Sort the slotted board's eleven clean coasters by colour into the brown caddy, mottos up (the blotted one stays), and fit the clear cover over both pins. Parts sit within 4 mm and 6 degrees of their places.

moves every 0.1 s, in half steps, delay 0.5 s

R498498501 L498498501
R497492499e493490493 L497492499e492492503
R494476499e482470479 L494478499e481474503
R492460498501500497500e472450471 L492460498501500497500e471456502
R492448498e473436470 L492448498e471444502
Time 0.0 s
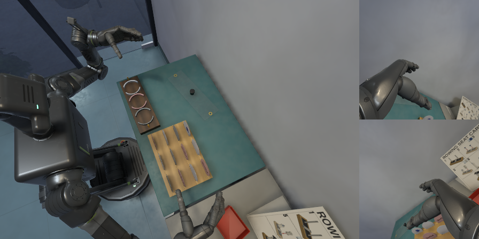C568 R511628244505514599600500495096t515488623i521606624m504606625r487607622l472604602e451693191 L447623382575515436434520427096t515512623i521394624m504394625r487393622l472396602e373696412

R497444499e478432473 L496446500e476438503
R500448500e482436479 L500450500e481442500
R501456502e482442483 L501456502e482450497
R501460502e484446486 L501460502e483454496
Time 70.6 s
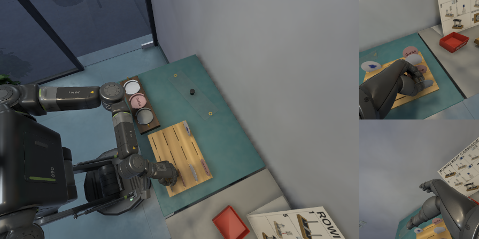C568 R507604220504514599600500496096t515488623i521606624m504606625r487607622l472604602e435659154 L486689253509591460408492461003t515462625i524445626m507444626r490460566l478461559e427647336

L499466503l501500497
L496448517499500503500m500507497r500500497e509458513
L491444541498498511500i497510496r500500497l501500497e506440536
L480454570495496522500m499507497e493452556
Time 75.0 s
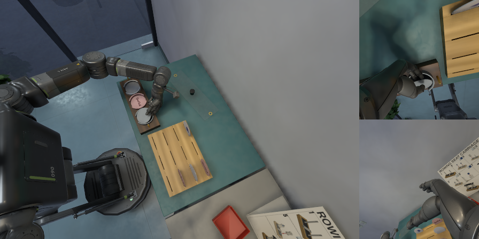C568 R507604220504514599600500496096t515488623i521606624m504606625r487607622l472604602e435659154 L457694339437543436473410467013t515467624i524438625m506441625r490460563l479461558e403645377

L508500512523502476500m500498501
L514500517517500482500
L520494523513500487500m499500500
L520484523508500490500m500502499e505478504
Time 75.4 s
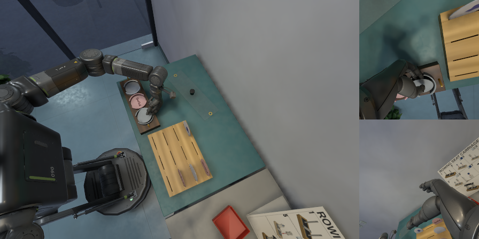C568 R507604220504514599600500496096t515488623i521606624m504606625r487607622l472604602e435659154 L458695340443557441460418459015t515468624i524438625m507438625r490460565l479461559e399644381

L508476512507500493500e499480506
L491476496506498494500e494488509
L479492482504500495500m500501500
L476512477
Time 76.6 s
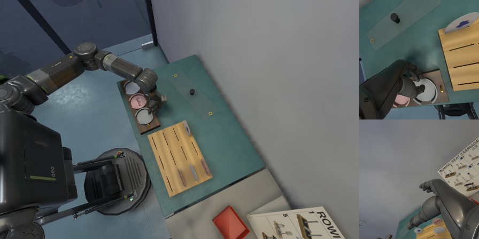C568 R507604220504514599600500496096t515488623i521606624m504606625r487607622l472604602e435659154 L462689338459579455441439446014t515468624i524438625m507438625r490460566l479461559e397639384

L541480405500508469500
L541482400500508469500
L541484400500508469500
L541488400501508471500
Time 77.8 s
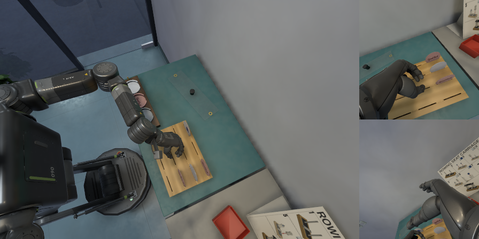C568 R507604220504514599600500496096t515488623i521606624m504606625r487607622l472604602e435659154 L493678276505591459409487460014t515468624i524438625m507438625r490460566l479461559e424639352

hold
hold
L498512494
L501528487t500498500i500502500m500503500
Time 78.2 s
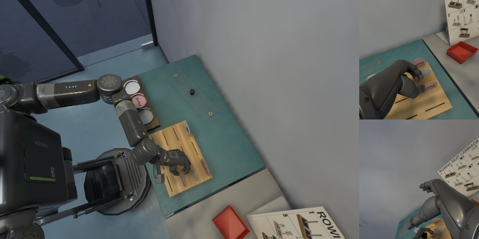C568 R508604220504513599600500496096t515488623i521606624m504606625r487607622l472604602e435659154 L499682263511591459408493461014t515468624i524438625m507438625r490460566l479461559e428640341

L502536485t500496500i500504500m500505500
L503532486t500496500m500505500
L499518491t500496500i500504500m500505500
L499506498t500496500i500504500m500505500
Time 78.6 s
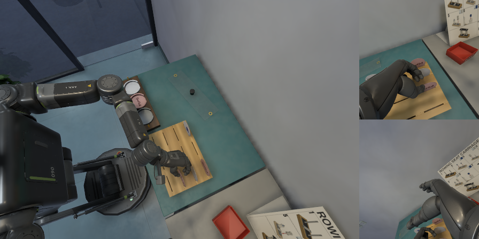C568 R507604220504514599600500496096t515488623i521606624m504606625r487607622l472604602e435659154 L499683262511590459408493461014t515468624i524438625m507438625r490460566l479461559e428640340

Lt500496500i500504500m500505500
Lt500496500i500504500m500504500
Lt500501500i500504500m500501500
L498494501t500497499i500501500m500502499
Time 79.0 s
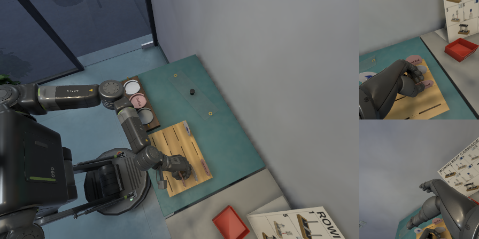C568 R508604220504514599600501496096t515488623i521606624m504606625r487607622l472604602e435659154 L500689259511591459408493461006t515464624i524442625m507444625r490460566l479461559e428644337

L498476501t501490496i499503498m499505497r500500498l500500499
L497458507t502483494i498504498m499508496r500500497l500500497
L488448526500500507500t502482493i498506497m499508495e502468522
L477448553498498515500t501484494m499508496r500500497e495466544
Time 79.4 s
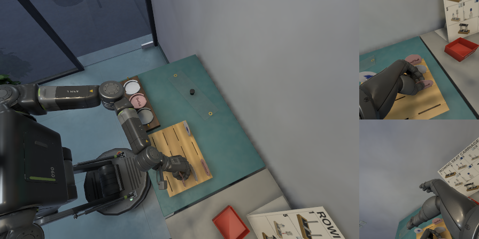C568 R507604220504514599600500496096t515488623i521606624m504606625r487607622l472604602e435659154 L500689259511590459408493461000t515462625i524446626m507447626r490460566l479461559e428644337

L463460576497496521500i499508497r500500497l501499498e483476563
L454478591496496524500l501499498e474488574
L451490598495496525500r500500497l501499498e468494577
L449492599494496528500l500500498e463496576
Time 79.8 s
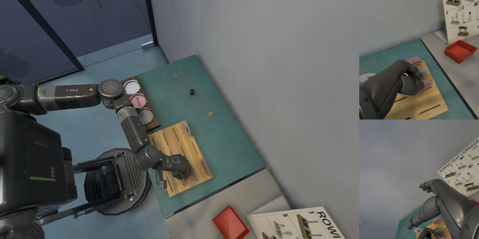C568 R508604220504513599600500496096t515488623i521606624m504606625r487607622l472604602e435659154 L499683261509591459408492461000t516459624i523446625m506448625r490460563l479460557e428641339

L447494600495496529500i498507497r500499497l500500498e458496572
L449496599495496529500
L449500599495496529500r500499498l500499498
L449500599495496529500
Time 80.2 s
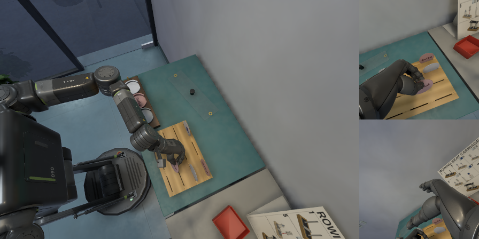C568 R507604220504514599600500496096t515488623i521606624m504606625r487607622l472604602e435659154 L490677279496590456412476459000t515459624i524447625m506448625r490460560l479460555e423637354

L449500599495496529500
L448504597495494529500r500499499
L447504600496494531500e454492543
L448504597497496528500e456490540
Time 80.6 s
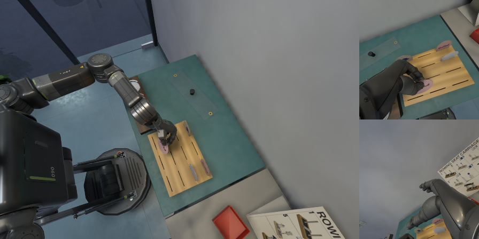C568 R507604220504514599600500496096t515488623i521606624m504606625r487607622l472604602e435659154 L479677300479585452421457457000t515459624i523447625m506448625r490459558l479459552e414637369

L451506598496496527500e456494535
L450510596496496527500e458498531
L448510597496496527500
L448512597496496524500
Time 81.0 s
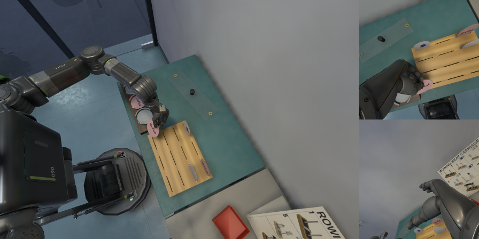C568 R507604220504514599600500496096t515488623i521606624m504606625r487607622l472604602e435659154 L468677320464577448434439456000t515459624i523447625m506448625r490458556l478459551e403637379

L448516597497498521500
L453520589497498518500
L461524570
L472526549500500504500
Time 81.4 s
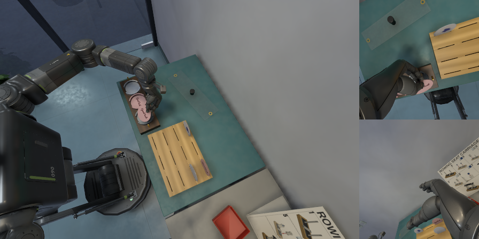C568 R507604220504514599600500496096t515488623i521606624m504606625r487607622l472604602e435659154 L457679341451567444448426457000t515459624i523447625m506448625r490458556l478459551e394636387

L485516524
hold
hold
L500498500
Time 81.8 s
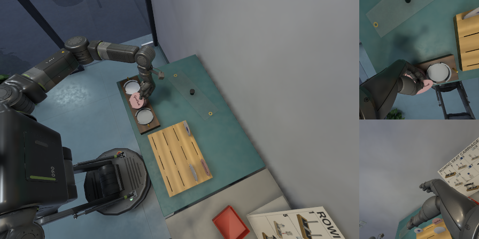C568 R507604220504514599600500496096t515488623i521606624m504606625r487607622l472604602e435659154 L447683359445559441459419458000t515459624i523447625m506448625r490458556l478459551e385637391

hold
L498508501498500501500
L499524503493500504500
L500534504488500508500t500485494r499499499
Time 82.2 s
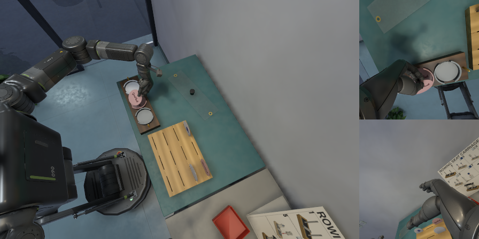C568 R507604220504514599600500496096t515488623i521606624m504606625r487607622l472604602e435659154 L445685362444559441459419458000t515459624i523447625m506448625r490458556l478459551e384638392

L502536503485500510500
L501534502486500511500t500492497i499504498m500504498
L499526503487500513500t501500500i500499500m500501500r501501500
L498516501489500509500t500501500m500499500
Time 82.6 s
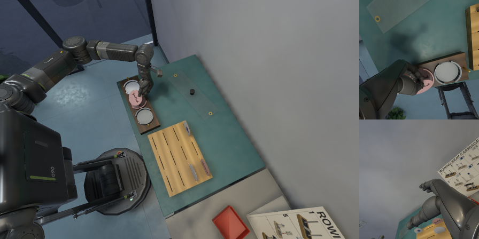C568 R507604220504514599600500496096t515488623i521606624m504606625r487607622l472604602e435659154 L445687362443557440461418459000t515459624i523447625m506448625r490458556l478459551e384639391

Lt500501500i500498500m500498500
L497500499498500501500t500502500i500498500m500497500
Lt500502500i500497500m500497500
Lt500506500i500495500m500493500r500501502l500500502
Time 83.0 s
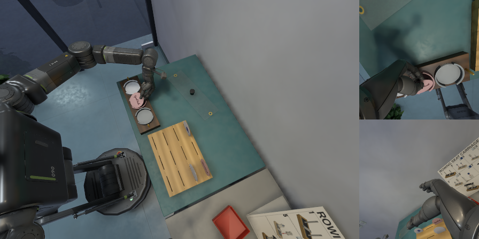C568 R507604220504514599600500496096t515488623i521606624m504606625r487607622l472604602e435659154 L446694362439545435468411468000t515460624i523446625m506448625r490458556l478459551e388643388

Lt500505500r499501506l500501503
Lm500493500r499501505l500502506
Lm501493501
L500500504508498495500m501492501r500499504l500500503e493488507
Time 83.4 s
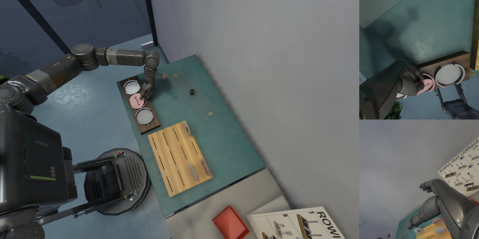C568 R507604220504514599600500496096t515488623i521606624m504606625r487607622l472604602e435659154 L446695362438542434470409471003t515462624i523444625m506445626r491458556l478459551e389644387

L502498506519498485500m501491502l500500502
L504498507527498476500
L504500507530500473500m500492503r500500502l501501502
L506502510527500476500m500497501
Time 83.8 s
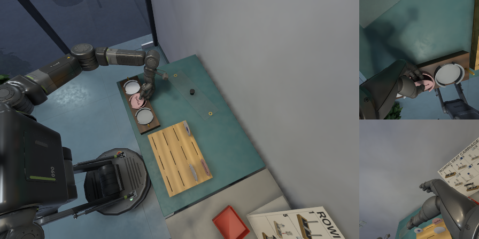C568 R507604220504514599600500496096t515488623i521606624m504606625r487607622l472604602e435659154 L446695362438542434470409470011t515467624i523439625m506443624r490460561l478460556e389644387

L512502516520500480500m500500501r500501501
L517498523513500487500r500501501
L520486523508500490500m500503500
L512478516507500493500
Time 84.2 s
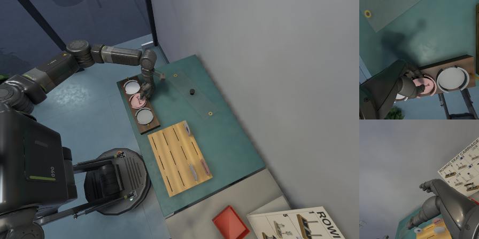C568 R507604220504514599600500496096t515488623i521606624m504606625r487607622l472604602e435659154 L447695364446562443458421455015t515467624i523439625m507436625r490459565l478461559e384641391

L497476499507500493500m500502499
L483486485506500494500
L476506477
L485508476501500497500
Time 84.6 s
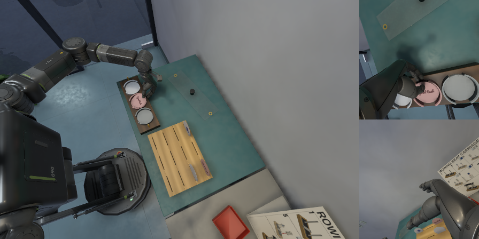C568 R507604220504514599600500496096t515488623i521606624m504606625r487607622l472604602e435659154 L451695368453573450450432447015t515467624i523439625m507436626r490460566l479461560e382639392

L505486478498502494500
L531464466500504488500
L549458443499504484500
L558460423500506481500e549490480
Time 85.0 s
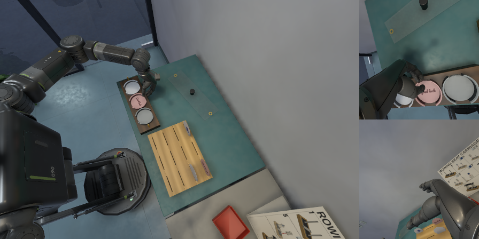C568 R507604220504514599600500496096t515488623i521606624m504606625r487607622l472604602e435659154 L449693366456577453447436444014t515467624i523439625m507438625r490460566l479461560e379638393

L561466414500506478500e553492476
L562472411500506478500e554500470
L559478410499506477500e553502468
L558480409499508477500
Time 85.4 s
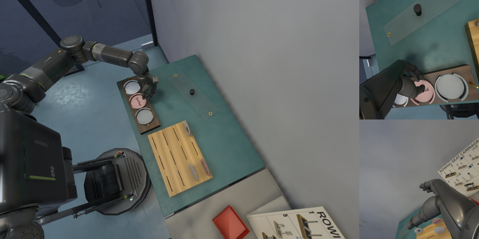C568 R507604221504514599600500496096t515488623i521606624m504606625r487607622l472604602e435659154 L454688358462580454441440445014t515467624i523439625m507438625r490460566l479461560e383638392

L557482407498508475500
L557482407498506475500
L557486407499506477500
L557488407499506477500e553502449
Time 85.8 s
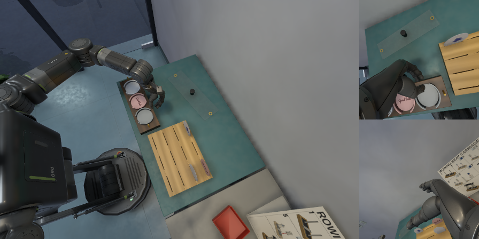C568 R507604220504514599600500496096t515488623i521606624m504606625r487607622l472604602e435659154 L468683339472585456430451448014t515467624i523439625m507438625r490460566l479461560e395637386

L555490408498508475500e549500447
L553490409499508477500
L554492406499506477500
L555496403499506477500
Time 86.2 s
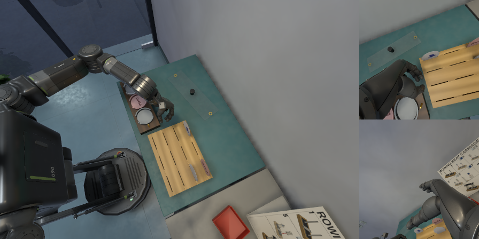C568 R507604220504514599600500496096t515488623i521606624m504606625r487607622l472604602e435659154 L482680319485589457420463452014t515467624i523439625m507438625r490460566l479461560e406638376

L556498405499506477500
L554500406499504479500e544504420
L552504407501504483500e539500416
L546510416500502486500e532500420
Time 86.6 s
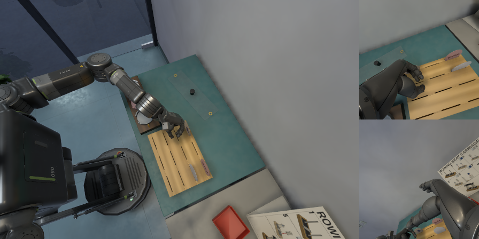C568 R507604220504514599600500496096t515488623i521606624m504606625r487607622l472604602e435659154 L495678299497590457413477457014t515467624i523439625m507438625r490460566l479461560e417639364

L533518436e525492434
L520516461499500498500e517484456
hold
hold
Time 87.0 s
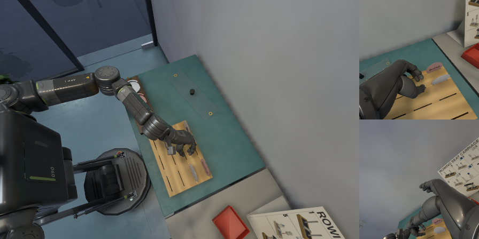C568 R508604220504514599600500496096t515488623i521606624m504606625r487607622l472604602e435659154 L507678278508590457408490461014t515467624i523439625m507438625r490460566l479461560e426640347

hold
hold
L500514493
L502530485t500498500i501501500m500502500
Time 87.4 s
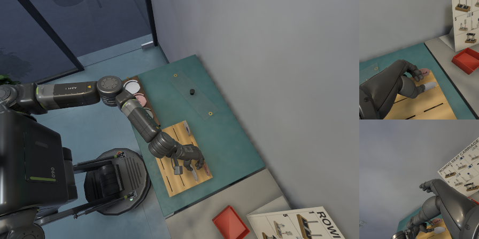C568 R508604220504514599600500496096t515488623i521606624m504606625r487607622l472604602e435659154 L513682268511590457408492462014t515467624i523439625m507438625r490460566l479461560e429638338

L501534483t500496500i501503500m500505500
L501530487
L499518491t500496500i500504500m500505500
L499506498t500496500i500504500m500505500
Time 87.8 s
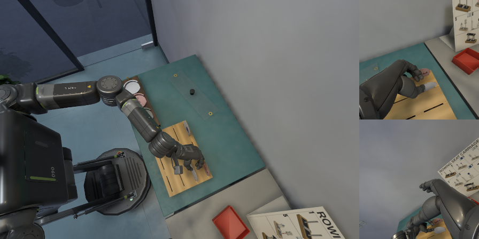C568 R507604220504514599600500496096t515488623i521606624m504606625r487607622l472604602e435659154 L513683268511589457408492462014t515467624i523439625m507438625r490460566l479461560e429639337

L498498501m500505500
Lt500496500i500504500m500505500
Lt500498500i500504500
L498494501t500501500i499504500m499500500
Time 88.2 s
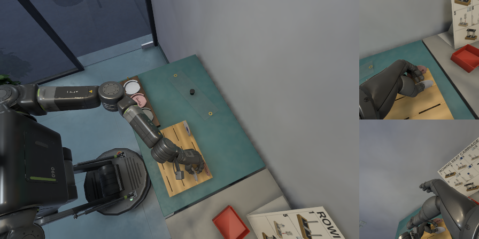C568 R508604220504514599600500496096t515488623i521606624m504606625r487607622l472604602e435659154 L513689265511589457408492462006t515464624i524442625m507443625r490460566l479461560e429642334

L499476503t500494498i499501499m499503498r500500499
L497458507t501486495i498503498m499506497r500500497l500500498
L485448529499498506500t502481492i498504497m499509495l501500497e501466528
L468450554499498513500t502483493i498506497r500500497e494458554
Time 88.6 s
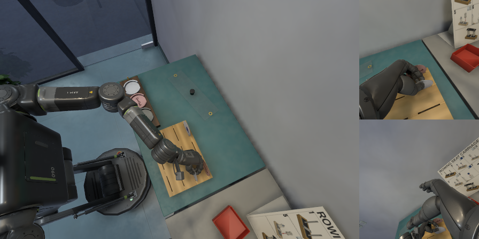C568 R507604220504514599600500496096t515488623i521606624m504606625r487607622l472604602e435659154 L514689265511589457408492462000t515461625i524446625m507448626r490460566l479461560e429643333

L454462577496498517500i499508497r500500497l501499497e484470572
L443478589496496519500t501485494i499508497m500508496r500500497e472484582
L438488596497496521500r500500497l500500498e466492584
L437492595496498524500r500500497l500500498e462494579
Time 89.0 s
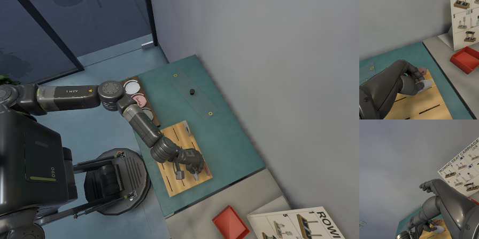C568 R508604220504513599600500496096t515488623i521606624m504606625r487607622l472604602e435659154 L513683267510590457408491461000t515460624i523446625m506448625r490460564l479461558e430639336

L438496596496498524500e459496574
L438496596496496524500r500499497l500499498e454496570
L436496597497496525500e452496566
L437498595497496525500e452498559
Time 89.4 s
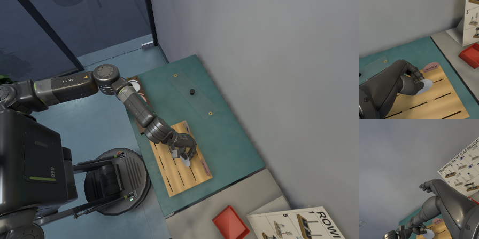C568 R507604221504514599600500496096t515488623i521606624m504606625r487607622l472604602e435659154 L502677285499589455411478459000t515459624i524446625m506448625r490460561l479460555e424634354

L438500596496496527500r499499499l500499499e450498556
L437500595495498525500e448496552
L436502597497498525500
L437502595497496525500r500499499l500499499
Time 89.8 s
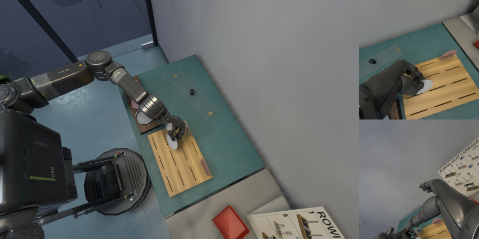C568 R507604220504514599600500496096t515488623i521606624m504606625r487607622l472604602e435659154 L488677304486587452418463457000t515459624i524446625m506448625r490459558l479460553e414633369

L439502594496496524500
L438504596496496524500
L439504594496496524500
L439506594496496524500e452484528
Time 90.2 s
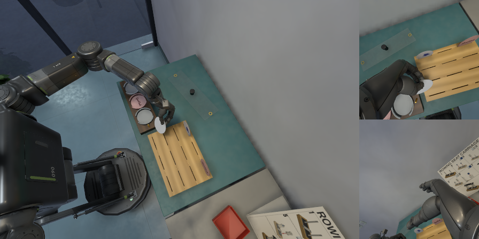C568 R507604220504514599600500496096t515488623i521606624m504606625r487607622l472604602e435659154 L475677325472581449427447456000t515459624i524446625m506448625r490459557l478459552e403633381

L437506595497498521500e455480526
L437506595497498521500t500485495r500499500e453488523
L438510592497496521500
L437512595497496521500
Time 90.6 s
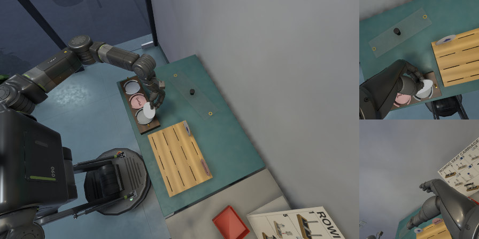C568 R507604220504514599600500496096t515488623i521606624m504606625r487607622l472604602e435659154 L461677344460574445439434456000t515459624i524446625m506448625r490458556l478458551e392633388

L439516591499498517500
L443518586499498513500
L453522568
L465524549
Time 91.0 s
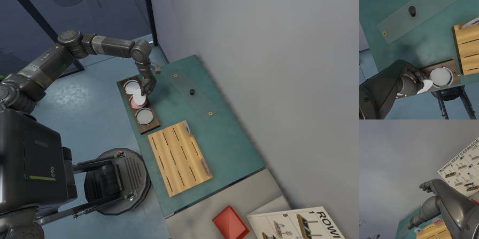C568 R507604220504514599600500496096t515488623i521606624m504606625r487607622l472604602e435659154 L448679364451565442452424456000t515459624i524446625m506448625r490457556l478458551e381630394

L481516526
hold
hold
hold
